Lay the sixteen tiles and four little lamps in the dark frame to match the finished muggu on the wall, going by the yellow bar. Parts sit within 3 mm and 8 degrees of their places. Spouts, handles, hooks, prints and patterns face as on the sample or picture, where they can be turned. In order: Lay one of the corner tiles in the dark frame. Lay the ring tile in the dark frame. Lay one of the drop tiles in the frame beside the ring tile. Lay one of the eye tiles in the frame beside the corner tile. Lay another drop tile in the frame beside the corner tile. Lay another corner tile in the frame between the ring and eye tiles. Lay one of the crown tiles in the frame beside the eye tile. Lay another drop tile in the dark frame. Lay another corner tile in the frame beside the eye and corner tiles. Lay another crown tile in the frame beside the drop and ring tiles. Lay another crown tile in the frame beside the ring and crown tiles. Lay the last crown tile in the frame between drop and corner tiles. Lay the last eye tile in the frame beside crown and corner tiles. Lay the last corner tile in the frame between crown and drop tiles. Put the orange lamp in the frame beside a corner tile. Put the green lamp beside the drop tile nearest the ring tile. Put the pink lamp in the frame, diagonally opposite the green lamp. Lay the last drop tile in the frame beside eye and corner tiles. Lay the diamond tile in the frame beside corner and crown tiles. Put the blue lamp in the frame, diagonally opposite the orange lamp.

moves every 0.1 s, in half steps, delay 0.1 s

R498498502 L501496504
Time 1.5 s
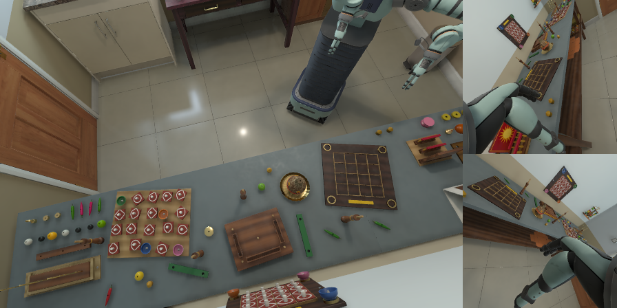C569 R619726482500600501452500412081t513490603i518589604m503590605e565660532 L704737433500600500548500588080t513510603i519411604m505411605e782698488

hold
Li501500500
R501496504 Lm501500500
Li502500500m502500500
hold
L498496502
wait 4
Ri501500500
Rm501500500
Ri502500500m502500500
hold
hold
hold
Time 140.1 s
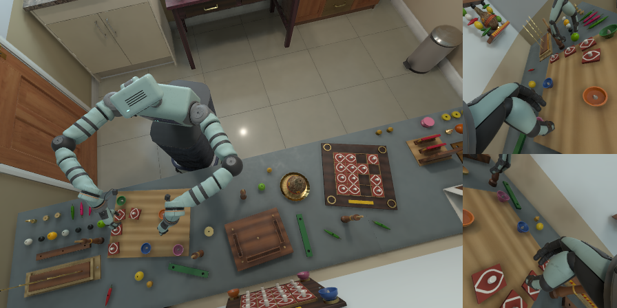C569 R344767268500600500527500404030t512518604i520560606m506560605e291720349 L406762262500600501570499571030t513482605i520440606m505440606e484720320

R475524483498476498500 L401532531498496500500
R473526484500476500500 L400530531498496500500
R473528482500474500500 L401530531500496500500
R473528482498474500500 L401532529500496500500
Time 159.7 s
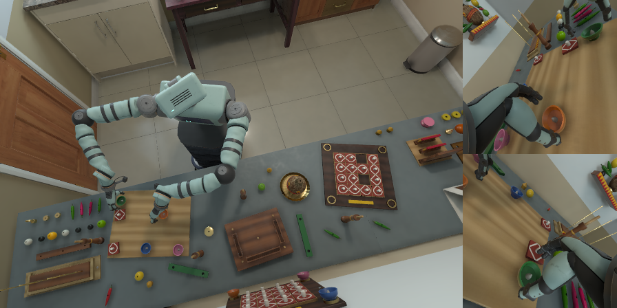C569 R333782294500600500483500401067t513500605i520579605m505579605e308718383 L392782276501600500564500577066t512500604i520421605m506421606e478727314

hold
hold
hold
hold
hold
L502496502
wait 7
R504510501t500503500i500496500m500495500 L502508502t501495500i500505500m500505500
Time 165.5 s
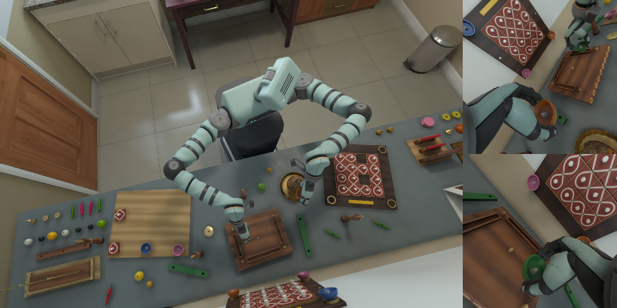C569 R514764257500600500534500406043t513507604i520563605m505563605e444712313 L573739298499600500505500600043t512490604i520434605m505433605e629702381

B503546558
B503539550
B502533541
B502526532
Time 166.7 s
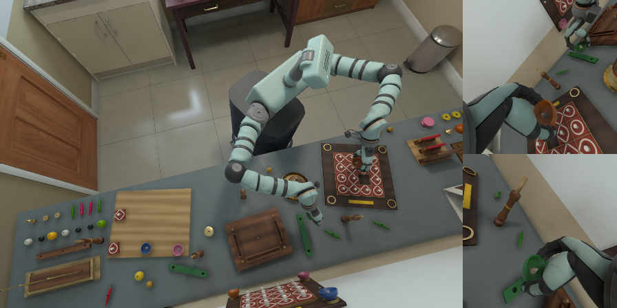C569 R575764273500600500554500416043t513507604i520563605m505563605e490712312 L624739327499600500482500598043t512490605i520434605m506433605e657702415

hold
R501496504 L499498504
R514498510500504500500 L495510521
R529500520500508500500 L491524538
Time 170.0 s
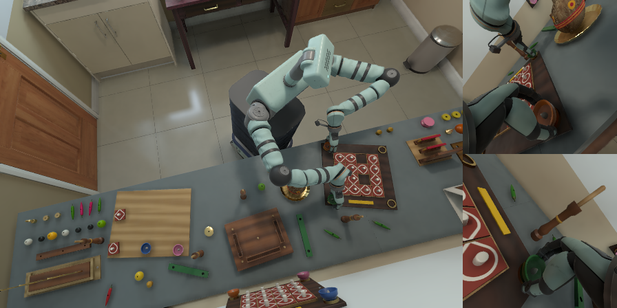C569 R610788293496600498520499402043t513507605i520563605m505563605e535721310 L615787367503600500480501598043t512490604i520435605m506434606e670723428

hold
Rt500505500i500498500m500498500 L500500502t501496500i500502500m500502500
R498498500t499500500i500499500m500499500 L500502502t500501500i500501500m500501500
Rt500499500i500501500m500501500 Li500499500m500499500
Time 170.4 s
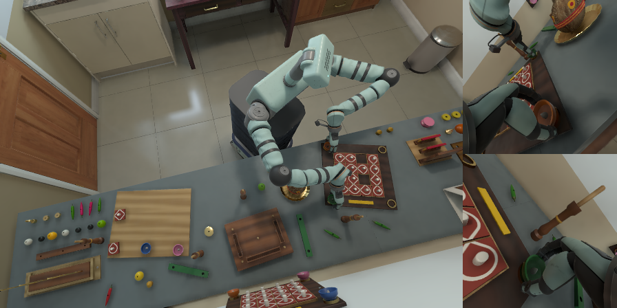C569 R610788293496600498520499402044t513507605i520563606m505564606e535721310 L615788367503600500480501598044t513490605i520434605m506433606e670723428

R498498502t500498500i500502500m500502500 L498500502t499502500i500498500m500498500
Rt500498500i500503500m500503500 Lt500502500i500497500m500497500
R498494502t500497500i500503500m500503500 L498494502t500503500i500497500m500497500
R498476502t500493500i500512500m500512500 L498472502500498500500t500508500i500491500m500491500
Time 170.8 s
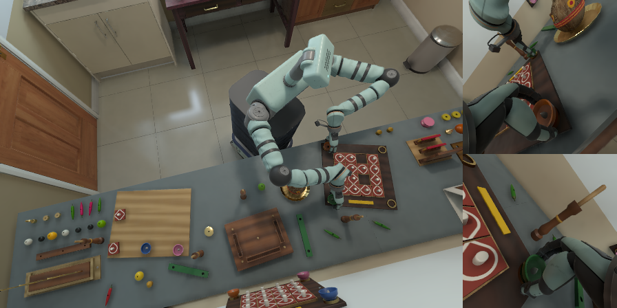C569 R610788293496600498520499402050t513504605i520566605m505566606e535721310 L615788367503600500480501598049t512493605i520432605m506431606e670723428

R498454502t500492500i500513500m500513500 L502446500500496500500t500508500i500489500m500490499
R499430508500498498500t500496500 L516424496500488500500
R498412514500494498500t500500499 L535410491498478500500
R497402521502492498500t500502500 L554410486498472500500i500499500m499499500
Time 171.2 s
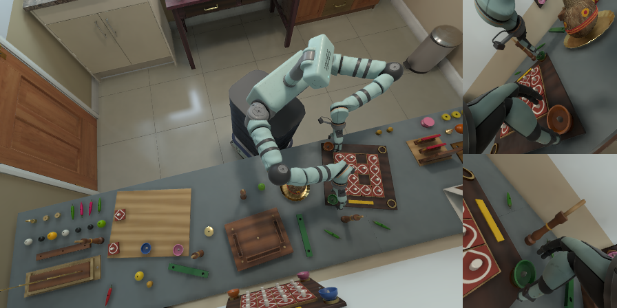C569 R610774295497600498522499403068t513498605i520578606m506579606e532714311 L619773365503600500470501596066t512500605i520421606m506421605e669712432

R498402529502492500500 L570420481500472502500
R497406535502492500500 L579428476500472502500
R497408537502492498500 L583432475498472500500
R497412537502492498500 L585434475498472500500
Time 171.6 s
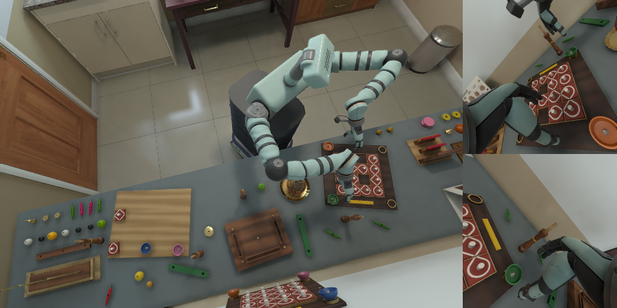C569 R610753301499600499528500404067t513499605i520579606m506579606e529704313 L636757360501600500451501587067t512501604i520421606m505421605e669704440

R497418537500494498500 L584434477500472500500
R496434529500496500500 L582436478500474500500
R497454519502496500500 L578440478500476500500
R498476510 L560452483500480498500
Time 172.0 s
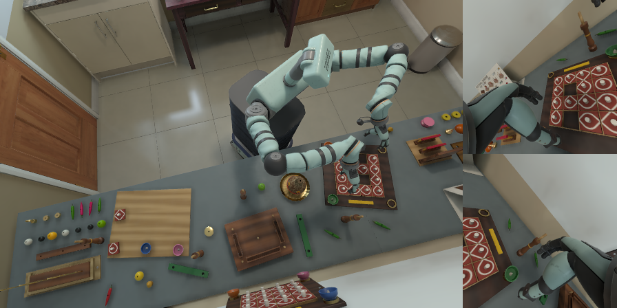C569 R610739307500600500532500405067t513499605i520579606m506579606e527697315 L655743355500600500434499575067t512501604i520421606m505421605e668700442

L541466488500486498500
L519480493498492498500
L504492499
hold
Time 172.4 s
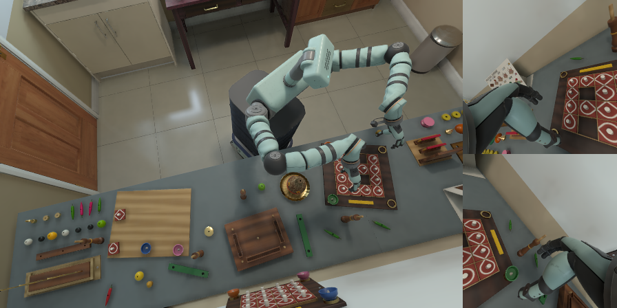C569 R609739308500600500533500405067t513499605i520579606m506579606e527696316 L660739353500600500429500571067t512501604i520421606m505421605e668698441

hold
hold
hold
R498498500 L498498500
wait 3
B499498498
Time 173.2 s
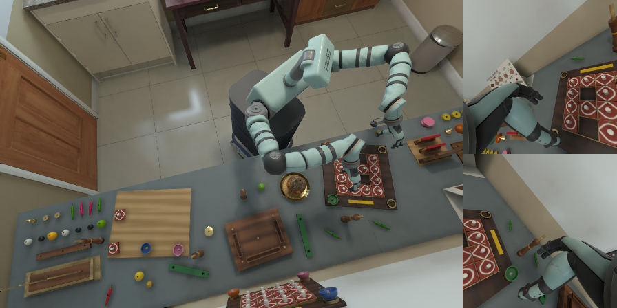C569 R609739308500600500532500405067t513499605i520579606m506579606e527696316 L660739353500600500429501571067t512501604i520421606m505421605e668698441

B497490492
B494479482
B490468473
B487459465
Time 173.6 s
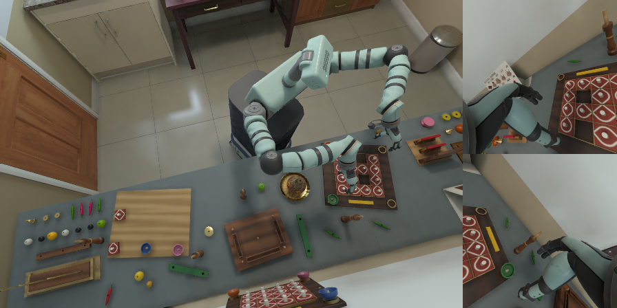C569 R599739303499600500529500404067t513499605i520579606m506579606e512696313 L652740346500600499432500573067t512501604i520421606m505421605e659698431

B484452458
B481446452
B480441449
B479439447
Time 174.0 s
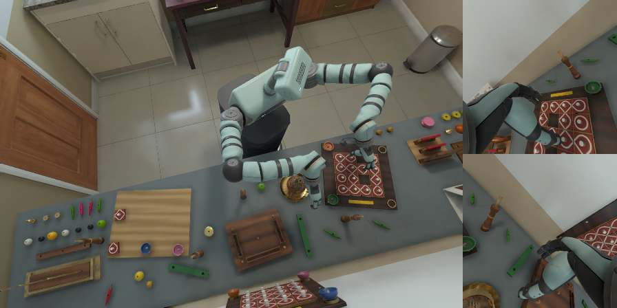C569 R557739287500600500516500401067t513499605i520579606m506579606e471696309 L615739322500600500442500582067t512501604i520421606m505421605e633698405

B479439446
B479441447
B481444451
L501496504 B483449456
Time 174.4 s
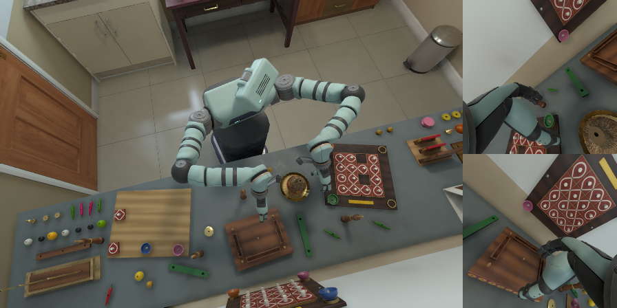C569 R504739276500600500500500400067t513499605i520579606m506579606e424696311 L567739301501600500457500590067t512501604i520421606m505421605e599698380

R505496503 B485456462
B488465469
B492475478
B496486487
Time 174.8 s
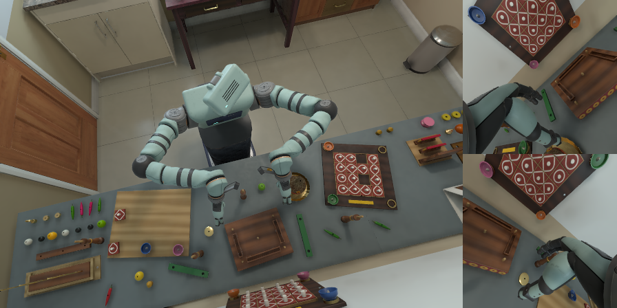C569 R467739274501600500489500401067t513499605i520579606m506579606e396696317 L533739292501600500467501594067t512501604i520421606m505421605e577698368

B499494494
B502492493
B505482485
B507469475
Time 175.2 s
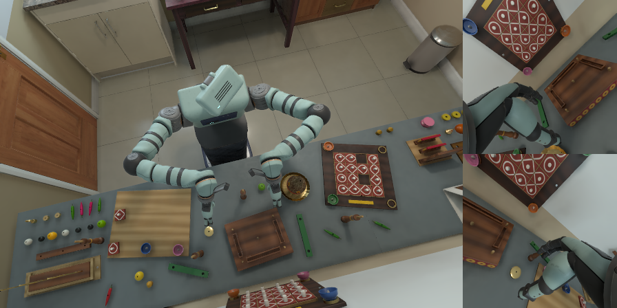C569 R461739273499600500486500401067t513499605i520579606m506579606e388696317 L527739289499600499469501595067t512501604i520421606m505421605e570699362

B509459466
B510450459
B511444454
B511440450
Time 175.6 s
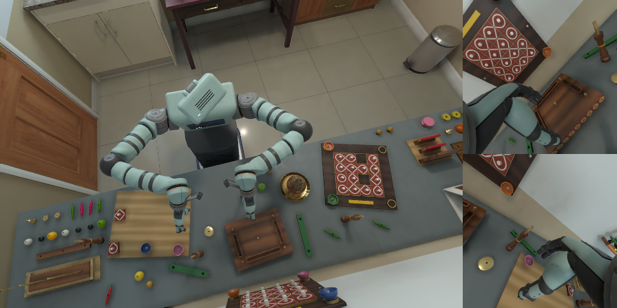C569 R424739264500600500475500403067t513499605i520579606m506579606e355697317 L491739274500600500480500598067t512501604i520421606m505421605e542698340

B512437447
B512437447
B512439449
B511443453
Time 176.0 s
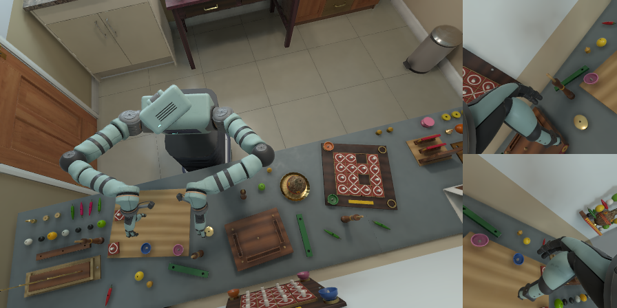C569 R373739261500600500460500409067t513499605i520579606m506579606e313696324 L440739259500600500496500600067t512501604i520421606m505421605e501698317

B510449458
B508458464
B507468472
B505478482
